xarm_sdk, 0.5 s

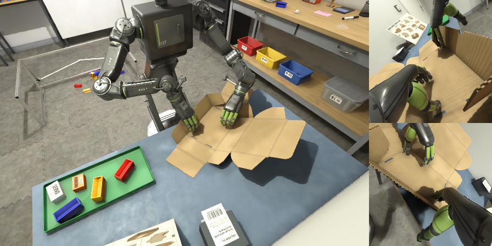R 461 -115 38, -12 -6 -99, 89 44 -13, 96, tips 15 -12 123, 21 104 125, 4 107 125, -12 107 122, -28 104 102. L 543 83 23, 7 -12 -99, -44 89 -14, 61, tips 15 -8 124, 21 -84 125, 4 -84 125, -12 -84 122, -28 -87 109. Base. Camera 1060 -405 760, -61 29 -74, 47 88 -4
right.set_servo_cartesian([461.4, -114.8, 37.7, -172.6, 0.1, 116.5])
right.set_gripper_position(850)
right.move_thumb(14.9, -12.3, 122.7)
right.move_index(20.7, 104.1, 124.8)
right.move_middle(4.4, 106.7, 124.7)
right.move_ring(-12.2, 106.7, 121.7)
right.move_little(-28.1, 104.4, 102.2)
left.set_servo_cartesian([542.7, 83.1, 22.8, -172.2, 0.3, -153.5])
left.set_gripper_position(542)
left.move_thumb(15.4, -8.0, 124.4)
left.move_index(21.0, -84.2, 125.4)
left.move_middle(4.0, -84.2, 125.2)
left.move_ring(-12.2, -84.5, 121.5)
left.move_little(-27.7, -87.2, 109.1)
base.move(0.0, 0.0, 0.0)

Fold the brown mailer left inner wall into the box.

right.set_servo_cartesian([424.9, -113.5, 34.3, -172.7, 0.0, 111.0])
right.set_gripper_position(847)
right.move_thumb(14.9, -12.4, 122.6)
right.move_index(21.6, 105.2, 124.5)
right.move_middle(4.4, 106.7, 125.7)
right.move_ring(-12.2, 106.6, 121.8)
right.move_little(-28.2, 104.3, 102.2)
left.set_servo_cartesian([539.3, 81.9, 14.0, -172.3, -0.3, -158.9])
left.set_gripper_position(526)
left.move_thumb(15.2, -10.2, 124.3)
left.move_index(20.9, -84.6, 125.3)
left.move_middle(4.7, -84.2, 125.2)
left.move_ring(-12.2, -84.3, 121.5)
left.move_little(-27.8, -87.2, 109.0)
